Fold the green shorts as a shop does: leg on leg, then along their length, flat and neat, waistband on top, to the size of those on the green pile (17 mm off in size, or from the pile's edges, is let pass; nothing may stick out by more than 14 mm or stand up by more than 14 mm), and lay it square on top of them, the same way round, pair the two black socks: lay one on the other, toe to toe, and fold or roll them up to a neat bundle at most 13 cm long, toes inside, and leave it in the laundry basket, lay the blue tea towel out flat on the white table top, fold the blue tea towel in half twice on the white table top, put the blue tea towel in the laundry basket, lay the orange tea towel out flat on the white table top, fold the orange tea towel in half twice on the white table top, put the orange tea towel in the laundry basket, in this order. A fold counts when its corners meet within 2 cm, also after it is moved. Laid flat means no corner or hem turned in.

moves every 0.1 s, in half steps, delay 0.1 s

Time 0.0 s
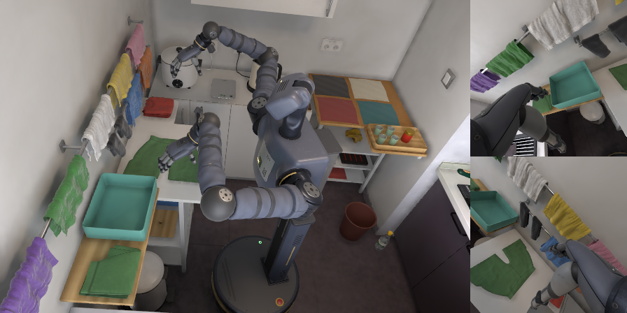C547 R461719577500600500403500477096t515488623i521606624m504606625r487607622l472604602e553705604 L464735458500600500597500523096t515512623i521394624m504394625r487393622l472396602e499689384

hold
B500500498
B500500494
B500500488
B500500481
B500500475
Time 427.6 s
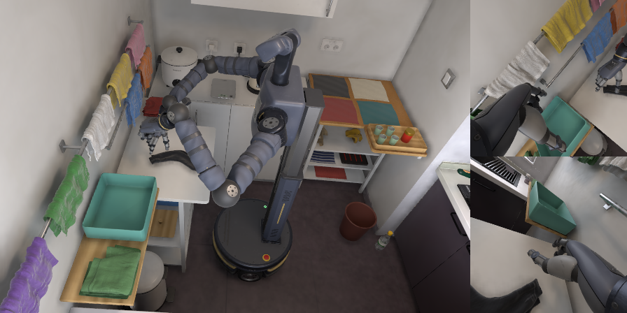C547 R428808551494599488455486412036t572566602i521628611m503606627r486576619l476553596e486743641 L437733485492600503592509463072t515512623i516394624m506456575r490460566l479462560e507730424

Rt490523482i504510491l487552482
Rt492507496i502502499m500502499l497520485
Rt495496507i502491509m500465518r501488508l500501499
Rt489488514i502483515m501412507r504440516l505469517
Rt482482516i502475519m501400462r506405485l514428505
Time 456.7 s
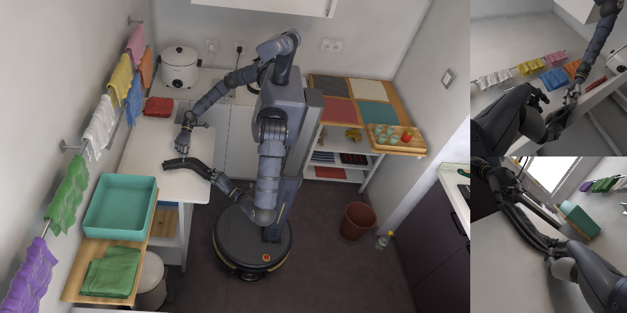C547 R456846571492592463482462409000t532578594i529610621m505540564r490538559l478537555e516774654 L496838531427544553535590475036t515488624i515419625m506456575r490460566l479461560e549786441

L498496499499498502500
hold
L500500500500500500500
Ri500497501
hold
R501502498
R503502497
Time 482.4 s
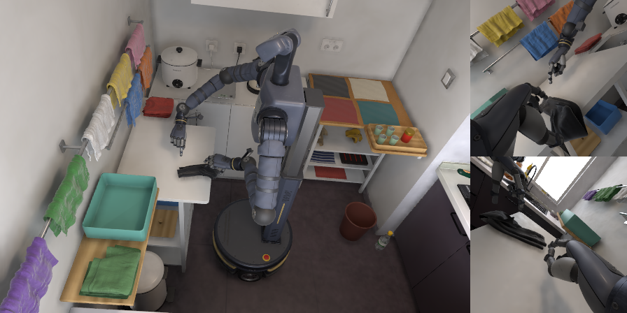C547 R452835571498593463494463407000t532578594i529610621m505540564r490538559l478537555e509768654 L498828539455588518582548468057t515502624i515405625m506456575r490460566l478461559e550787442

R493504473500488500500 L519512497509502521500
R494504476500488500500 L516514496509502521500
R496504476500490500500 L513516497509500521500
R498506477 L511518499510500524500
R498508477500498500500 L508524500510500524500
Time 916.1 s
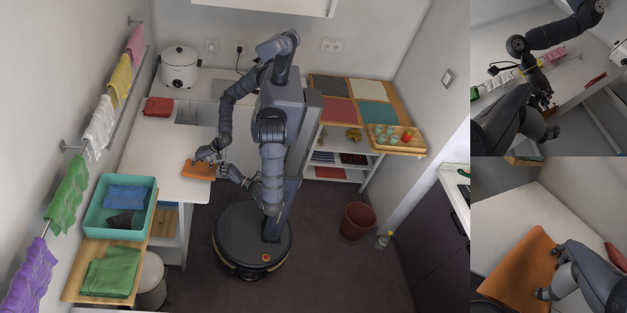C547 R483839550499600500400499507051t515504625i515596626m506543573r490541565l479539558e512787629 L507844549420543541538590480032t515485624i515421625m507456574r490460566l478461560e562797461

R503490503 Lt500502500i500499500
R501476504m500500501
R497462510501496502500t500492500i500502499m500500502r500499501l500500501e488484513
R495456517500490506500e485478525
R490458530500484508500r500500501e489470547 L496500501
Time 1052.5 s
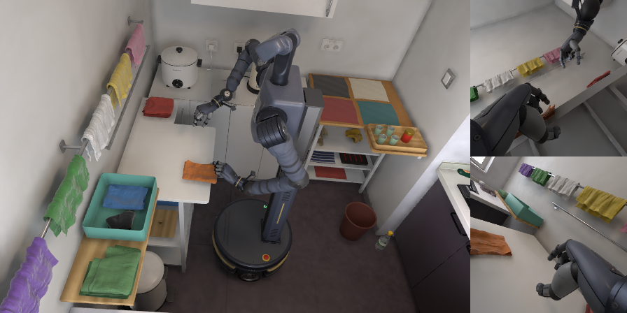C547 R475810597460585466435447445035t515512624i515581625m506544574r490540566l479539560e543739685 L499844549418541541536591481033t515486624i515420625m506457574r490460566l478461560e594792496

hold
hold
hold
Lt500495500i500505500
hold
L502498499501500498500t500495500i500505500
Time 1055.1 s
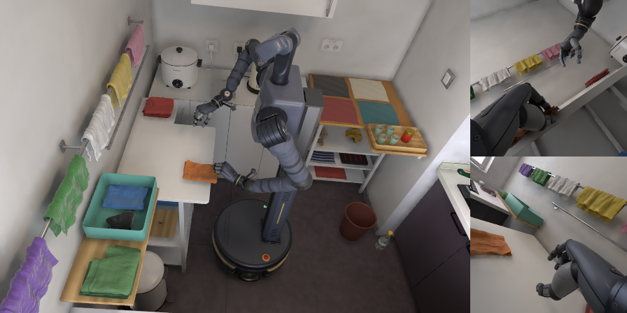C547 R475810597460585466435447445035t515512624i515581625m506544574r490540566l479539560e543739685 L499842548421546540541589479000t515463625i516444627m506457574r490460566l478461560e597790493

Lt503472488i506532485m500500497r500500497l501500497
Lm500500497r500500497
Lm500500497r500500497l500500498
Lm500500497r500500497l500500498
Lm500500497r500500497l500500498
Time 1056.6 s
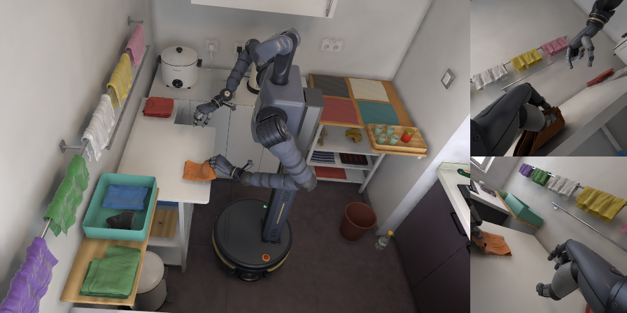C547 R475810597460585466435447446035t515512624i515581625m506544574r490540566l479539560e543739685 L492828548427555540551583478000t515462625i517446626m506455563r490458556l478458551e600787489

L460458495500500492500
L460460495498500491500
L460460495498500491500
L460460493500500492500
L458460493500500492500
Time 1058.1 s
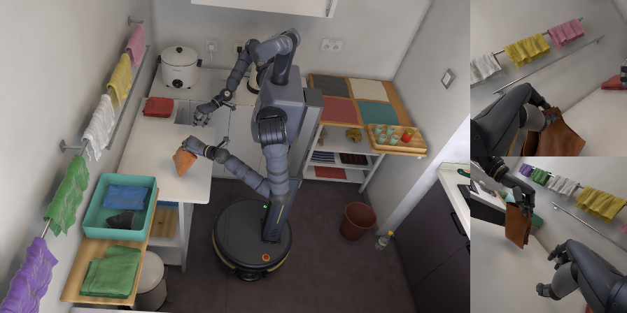C547 R475810597460585466435447445035t515512624i515581625m506544574r490540566l479539560e543739685 L460797543442571540569569477000t515462625i517446626m506455563r490457556l478458551e570800477

L459460491500500494500
L459460491500498494500
L461460489500498494500
L463458490500500494500e430498489
L464460488500500494500e430496485
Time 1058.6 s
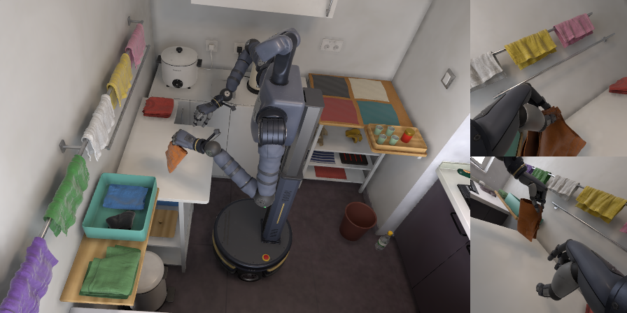C547 R475810597460585466435447445035t515512624i515581625m506544574r490540566l479539560e543739685 L450786540445574539572565478000t515462625i517446626m506455563r490457556l478458551e553802476

L464460486500500494500e434494490
L466460487500500494500
L469458485500500494500
L471460484501502496500
L472460480501504498500
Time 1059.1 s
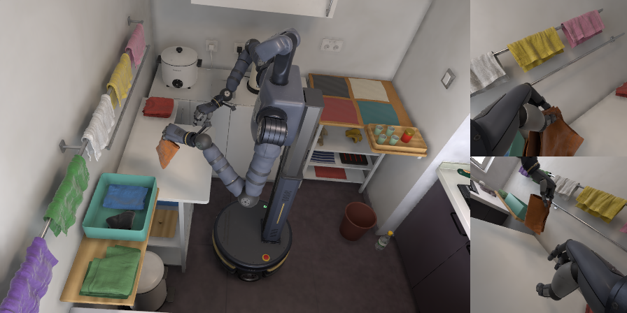C547 R475810597460585466435447445035t515512624i515581625m506544574r490540566l479539560e543739685 L441775537450577539576561477000t515462625i517446626m506455563r490457556l478458551e535800473

L473460476501506498500
L474460474499508498500
L474460472499508498500
L477460469501508498500
L478460467501508498500
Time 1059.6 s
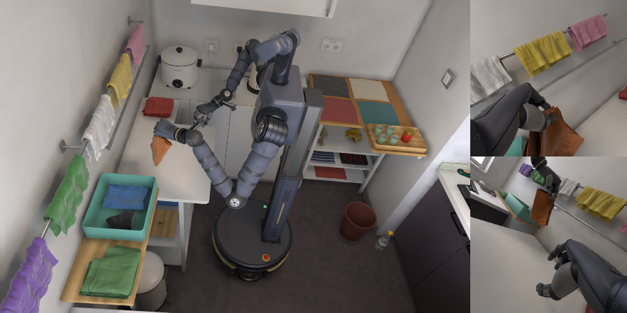C547 R475810597460585466435447445035t515512624i515581625m506544574r490540566l479539560e543739685 L434765531454579542576559473000t515462625i517446626m506455563r490457556l478458551e522793465

L479458465501506498500
L481460464500506500500
L485464465500506500500
L487470472501506498500
L491478481
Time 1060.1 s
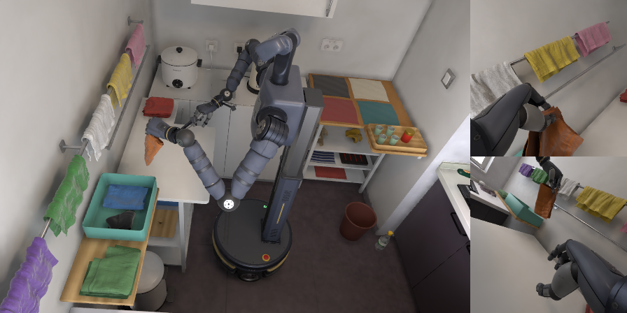C547 R475810597460585466435447446035t515512624i515581625m506544574r490540566l479539560e543739685 L429754522458579545575558468000t515462625i517446626m506455563r490457556l478458551e513785456

L496488491500502500500
hold
hold
hold
hold
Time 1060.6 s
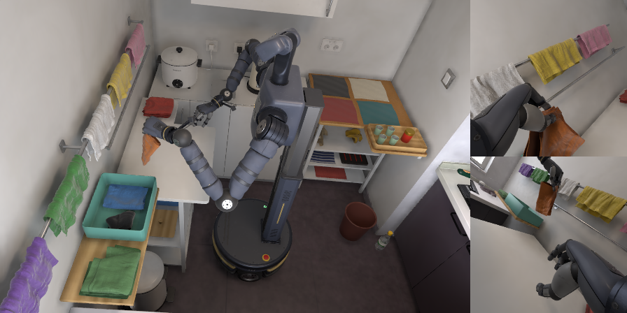C547 R475810597460585466435447445035t515512624i515581625m506544574r490540566l479539560e543739685 L427751519459579545574558467000t515462625i517446626m506455563r490457556l478458551e511782454

hold
hold
hold
hold
hold
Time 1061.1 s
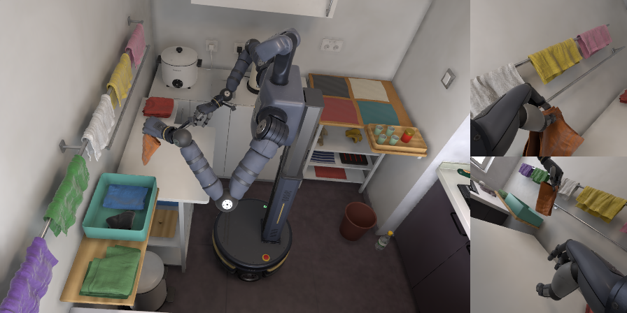C547 R475810597460585466435447445035t515512624i515581625m506544574r490540566l479539560e543739685 L427751519459579545574558467000t515462625i517446626m506455563r490457556l478458551e511782454

hold
hold
hold
hold
hold
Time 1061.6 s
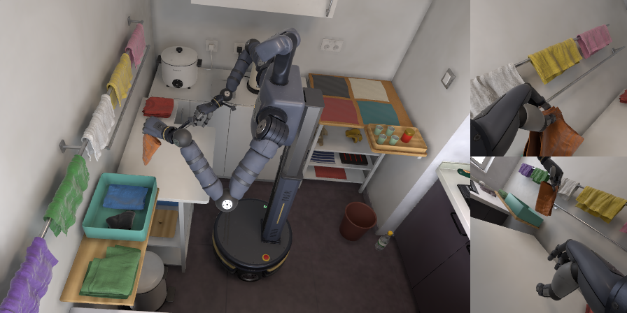C547 R475810597460585466435447445035t515512624i515581625m506544574r490540566l479539560e543739685 L427751519459579545574558467000t515462625i517446626m506455563r490457556l478458551e512782454

hold
hold
hold
hold
L496500491
L493498479
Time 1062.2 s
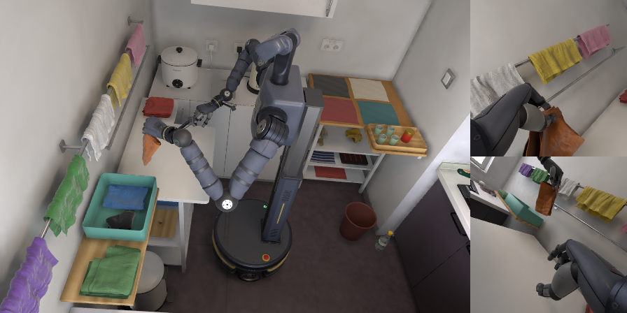C547 R475810597460585466435447445035t515512624i515581625m506544574r490540566l479539560e543739685 L427751519459579545574558467000t515462625i517446626m506455563r490457556l478458551e511782454

L488498470
L483496462
L481496455
L482496453
L480498453499502502500
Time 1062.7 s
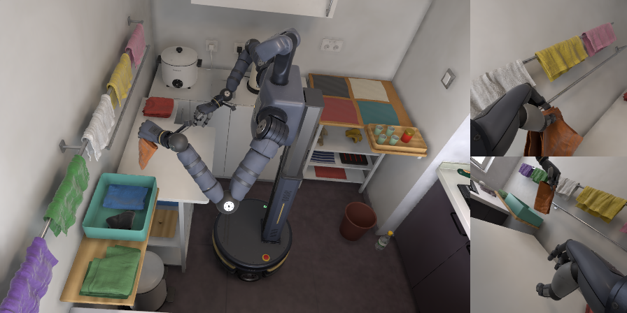C547 R475810597460585466435447445035t515512624i515581625m506544574r490540566l479539560e543739685 L424751511459579545574558467000t515462625i517446626m506455563r490457556l478458551e512780450

L479498455
L481498455
L481498455
L479500457
L479500457499500502500
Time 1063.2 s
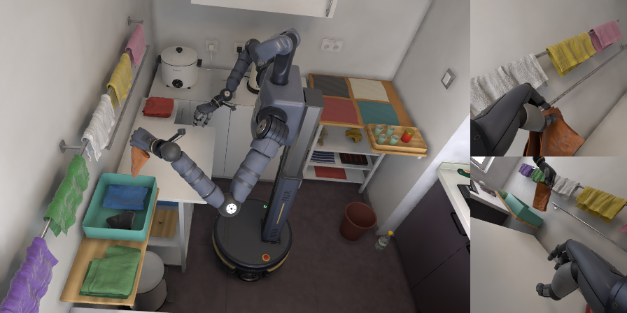C547 R475810597460585466435447445035t515512624i515581625m506544574r490540566l479539560e543739685 L419750499459579546574558466000t515462625i517446626m506455563r490457556l478458551e513776444

L479500457e497494495
L479500455
L477500454502500501500
L478504452501502502500
L478508450
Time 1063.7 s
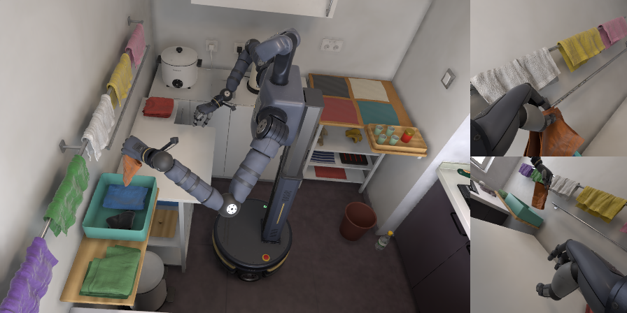C547 R475810597460585466435447445035t515512624i515581625m506544574r490540566l479539560e543739685 L413750487458578546573559466000t515462625i517446626m506455563r490457556l478458551e513774442

L478510450
L477514454
L475516462499500502500
L476520473499502502500
L476526483
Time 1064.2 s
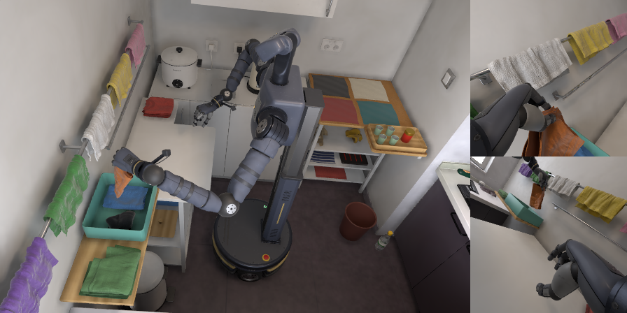C547 R475810597460585466435447445035t515512624i515581625m506544574r490540566l479539560e543739685 L407753474458578547572560465000t515462625i517446626m506455563r490457556l478458551e511772441

L474534489
L473542493
L472540496
L467534499
L462524502
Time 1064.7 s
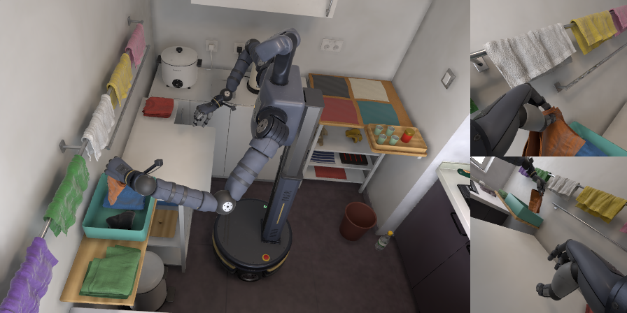C547 R475810597460585466435447445035t515512624i515581625m506544574r490540566l479539560e543739685 L401762471458577547571560464000t515462625i517446626m506455563r490457556l478458551e508772445

L462518504
L466510503
L475506501
L487500501
hold
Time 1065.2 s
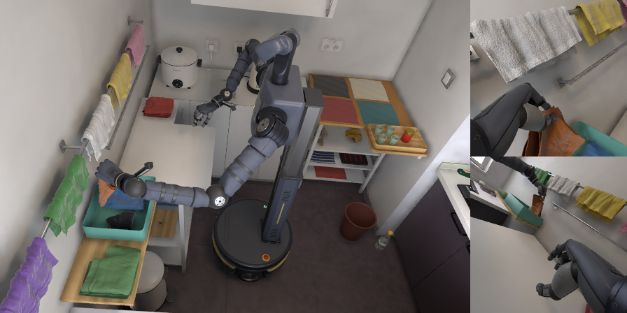C547 R475810597460585466435447446035t515512624i515581625m506544574r490540566l479539560e543739685 L391767472458578547571560464000t515462625i517446626m506455563r490457556l478458551e500770449

hold
hold
L500500500
hold
hold
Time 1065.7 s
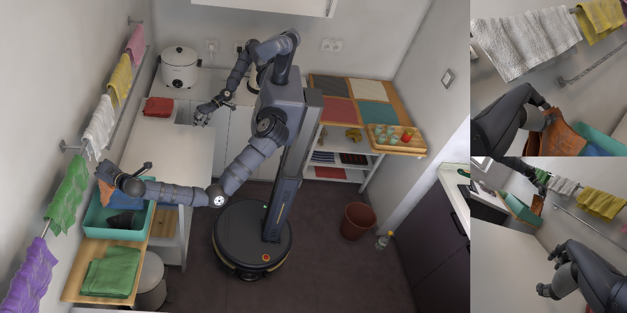C547 R475810597460585466435447445035t515512624i515581625m506544574r490540566l479539560e543739685 L390767472458578547571560464000t515462625i517446626m506455563r490457556l478458551e500770450

hold
hold
hold
hold
hold
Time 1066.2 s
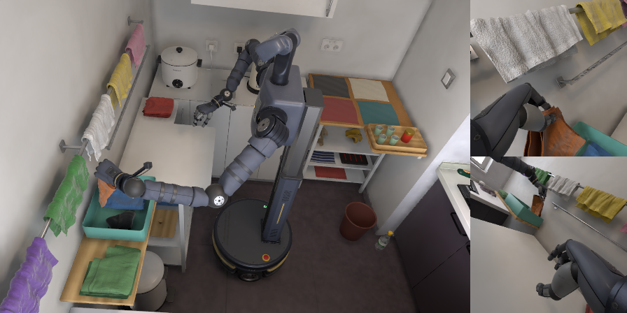C547 R475810597460585466435447445035t515512624i515581625m506544574r490540566l479539560e543739685 L390767472458578547571560465000t515462625i517446626m506455563r490457556l478458551e500770450

hold
hold
hold
hold
hold
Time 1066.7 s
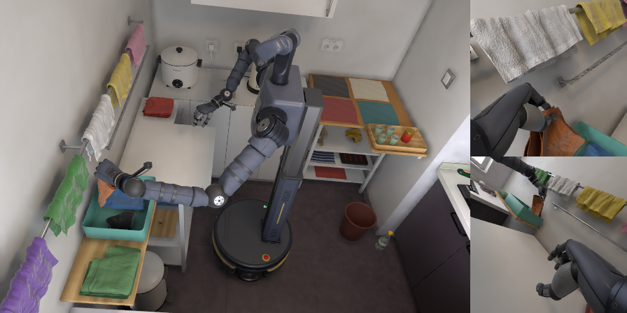C547 R475810597460585466435447445035t515512624i515581625m506544574r490540566l479539560e543739685 L390767472458578547571560465000t515462625i517446626m506455563r490457556l478458551e500770450

hold
hold
hold
hold
hold
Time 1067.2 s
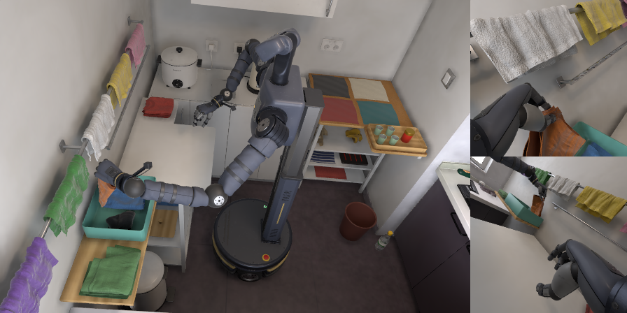C547 R475810597460585466435447445035t515512624i515581625m506544574r490540566l479539560e543739685 L390767472458578547571560465000t515462625i517446626m506455563r490457556l478458551e500770450

hold
L496504501
L493510502
L490516506
L490520508
L491524510
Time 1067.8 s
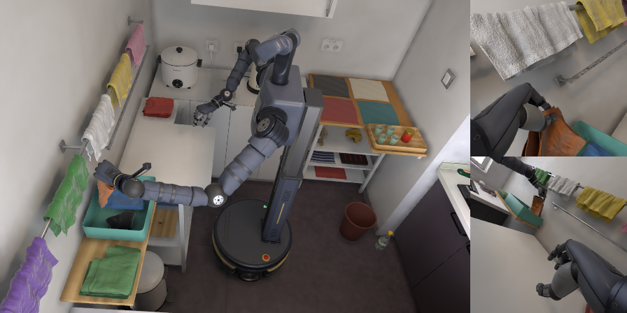C547 R475810597460585466435447445035t515512624i515581625m506544574r490540566l479539560e543739685 L389769472458577547571560465000t515462625i517446626m506455563r490457556l478458551e499770451

L495524511
L500526515501498498500
L503524518501496498500
L505520518499496498500
L509514519499498498500
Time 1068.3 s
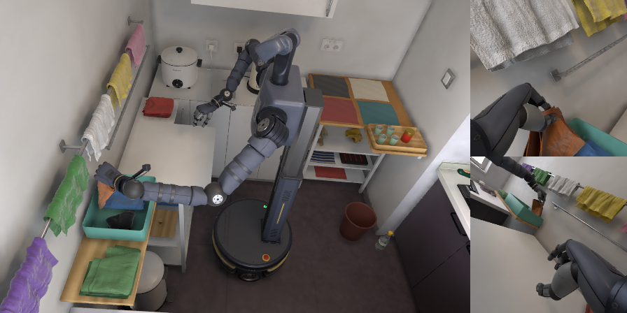C547 R475810597460585466435447445035t515512624i515581625m506544574r490540566l479539560e543739685 L388776476458578547572560466000t515462625i517446626m506455563r490457556l478458551e500772454

L516510517499498496500
L524508517499498496500
L527506514499498496500
L528508510499498496500
L527510507500498494500
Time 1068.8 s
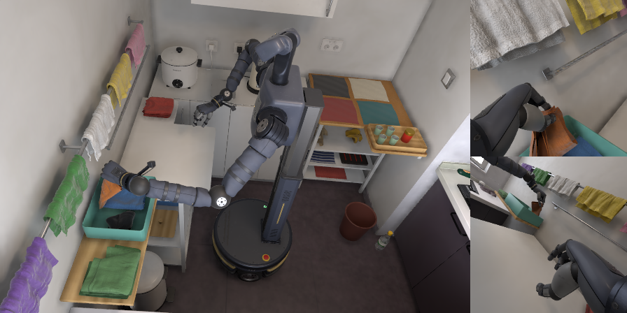C547 R475810597460585466435447445035t515512624i515581625m506544574r490540566l479539560e543739685 L392779480459580545575557466000t515462625i517446626m506455563r490457556l478458551e504776453

L525510507500498492500
L524512504500500492500
L524514504500500494500
L524516503498498493500
L524514503498498491500
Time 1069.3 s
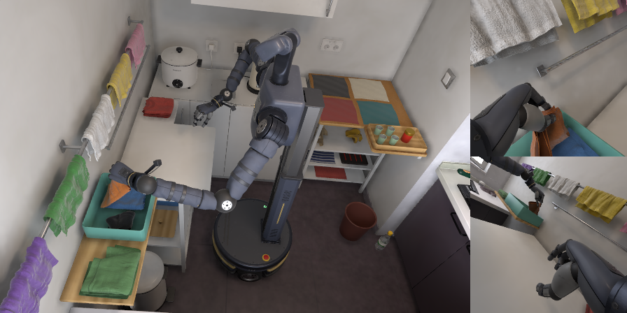C547 R475810597460585466435447445035t515512624i515581625m506544574r490540566l479539560e543739685 L399782482464582544579552467000t515462625i517446626m506455563r490457556l478458551e510779450

L522516502499498489500
L520520501499498489500
L518522503497498489500
L518522503497498489500
L518520501499496487500
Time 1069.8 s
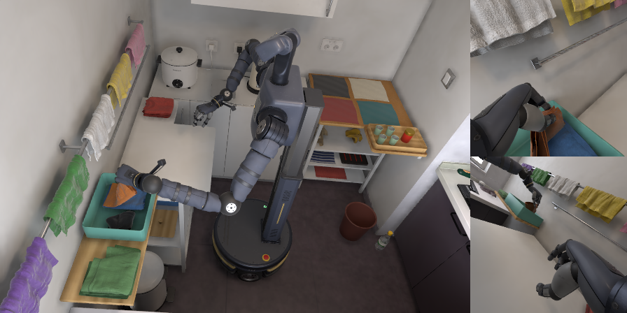C547 R475810597460585466435447445035t515512624i515581625m506544574r490540566l479539560e543739685 L405787482471586542584544468000t515462625i517446626m506455563r490457556l478458551e514780448

L519522499499496487500
L517522498499496489500
L516522500497496487500
L515524500497496487500
L515524500499496487500
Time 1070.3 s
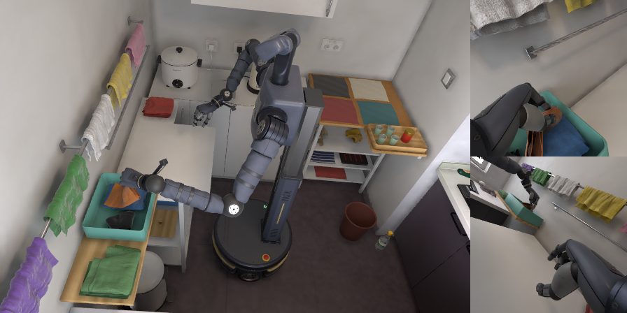C547 R475810597460585466435447445035t515512624i515581625m506544574r490540566l479539560e543739685 L410793482479589540590534471000t515462625i517446626m506455563r490457556l478458551e517781447

L515524500499496487500
L513522499499496487500
L513524499499496489500
L513526499499496489500
L511526499499496489500
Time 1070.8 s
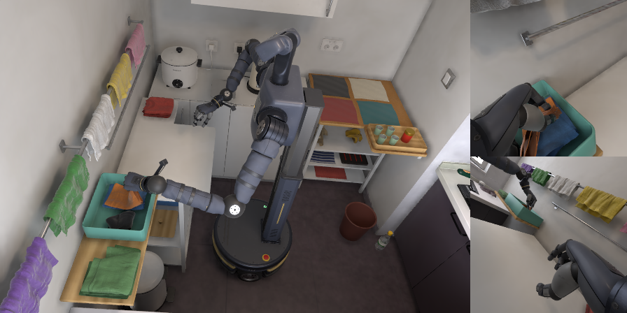C547 R475810597460585466435447445035t515512624i515581625m506544574r490540566l479539560e543739685 L414800482488592538594523475000t515462625i517446626m506455563r490457556l478458551e519781446

L509524498498496491500
L506520500500498494500
L504514501500498494500
L502508501
L500502500500500500500
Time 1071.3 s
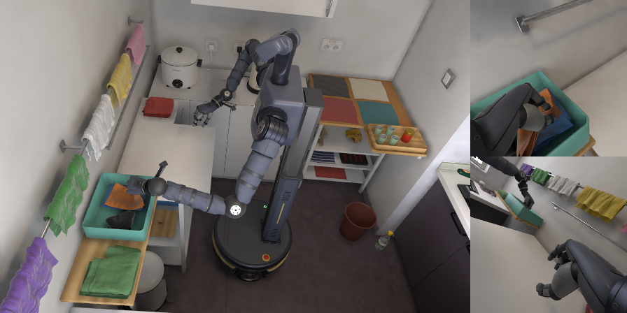C547 R475810597460585466435447445035t515512624i515581625m506544574r490540566l479539560e543739685 L416805482493592538596517477000t515462625i517446626m506455563r490457556l478458551e519782447

hold
hold
L498492499501502502500
L496486499500502506500
L494478498499502510500
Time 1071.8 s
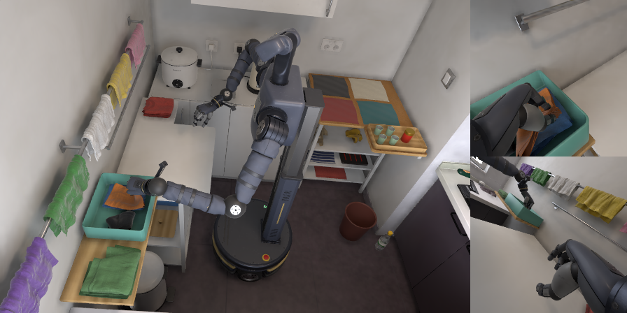C547 R475810597460585466435447445035t515512624i515581625m506544574r490540566l479539560e543739685 L416805482493592538596516477000t515462625i517446626m506455563r490457556l478458551e519782447

L492472500501504513500
L490468499503504513500
L488466499502504515500
L488468499500504515500
L486468498500504515500
